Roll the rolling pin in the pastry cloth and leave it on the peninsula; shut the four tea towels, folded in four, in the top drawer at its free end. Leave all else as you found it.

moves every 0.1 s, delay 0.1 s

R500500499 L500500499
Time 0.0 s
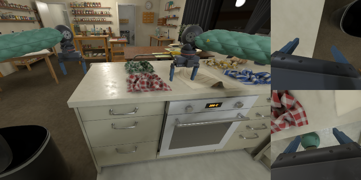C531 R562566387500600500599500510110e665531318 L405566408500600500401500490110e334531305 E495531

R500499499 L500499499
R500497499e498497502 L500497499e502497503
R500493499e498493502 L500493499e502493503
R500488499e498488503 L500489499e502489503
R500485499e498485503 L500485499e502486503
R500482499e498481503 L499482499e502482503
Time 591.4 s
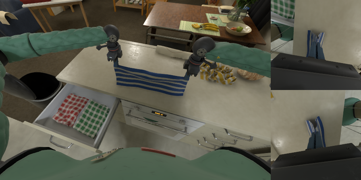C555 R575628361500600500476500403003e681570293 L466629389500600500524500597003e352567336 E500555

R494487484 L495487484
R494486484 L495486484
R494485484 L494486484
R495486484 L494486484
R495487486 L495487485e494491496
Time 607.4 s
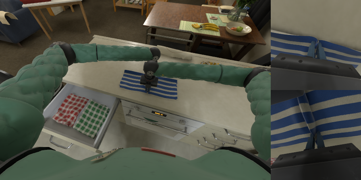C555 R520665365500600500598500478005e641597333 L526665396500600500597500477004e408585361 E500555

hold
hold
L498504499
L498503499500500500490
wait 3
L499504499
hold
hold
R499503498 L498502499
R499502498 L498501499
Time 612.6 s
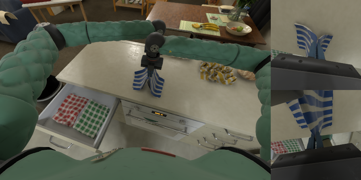C555 R520625364500600500598500478004e642579339 L526624396500600500597500477004e404565363 E500555

R499477499 L499477498
R499476499 L499476499e502484502
R498477498 L497477499500499500500e499485501
R494482498500497500500 L491481498500496500500
R491487497500493499500 L483486498500493500500
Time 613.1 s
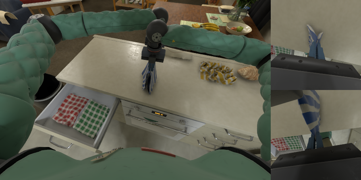C555 R520611364500600500598500479004e641572341 L525611395500600500598500479004e402557364 E500555

R489489496500491499500 L479489498500491500500
R488488496500491500500 L478489497500490500500
R489488496500491500500 L480488496500491500500
R490489496500492500500 L481489498500492500500
R493494497500495500500 L487493498500495500500
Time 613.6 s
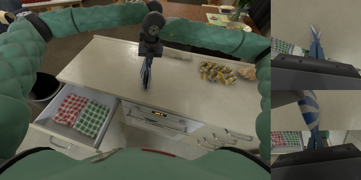C555 R516605363500600500600500493004e638570344 L516605394500600500600500493004e395555361 E500555

hold
R500500499
hold
hold
hold
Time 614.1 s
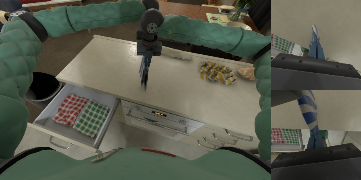C555 R514604363500600500600500497004e636569346 L513603394500600500600500497004e392554360 E500555

hold
hold
hold
hold
hold
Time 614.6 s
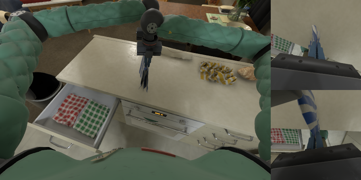C555 R514604363500600500600500497004e636569346 L513603394500600500600500497004e392554360 E500555

hold
hold
hold
hold
hold
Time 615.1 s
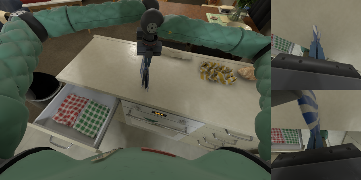C555 R514604363500600500600500497004e636569346 L513603394500600500600500497004e392554360 E500555

hold
hold
hold
hold
hold
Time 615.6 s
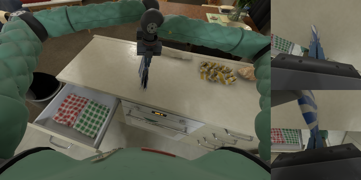C555 R514604363500600500600500497004e636569346 L513603394500600500600500497004e392554360 E500555

hold
hold
hold
hold
hold
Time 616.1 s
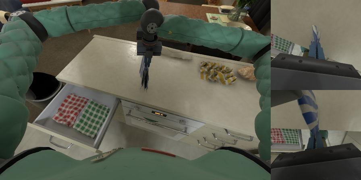C555 R514604363500600500600500497004e636569346 L513603394500600500600500497004e392554360 E500555

hold
hold
hold
hold
hold
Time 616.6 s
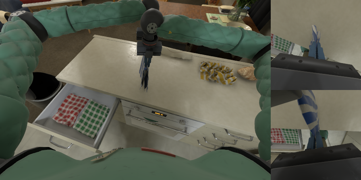C555 R514604363500600500600500497004e636569346 L513603394500600500600500497004e392554360 E500555

hold
hold
hold
hold
hold
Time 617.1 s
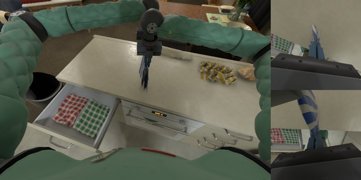C555 R514604363500600500600500497004e636569346 L513603394500600500600500497004e392554360 E500555

R488500496500494500500 L483500494500494500500
R477499493500488500500 L466500490500488500500
R471499491500486499500 L456499488501486499500e462499484
R471499491500486500500e476497515 L456499487500486500500
R473500492500485500500 L459499487500486500500
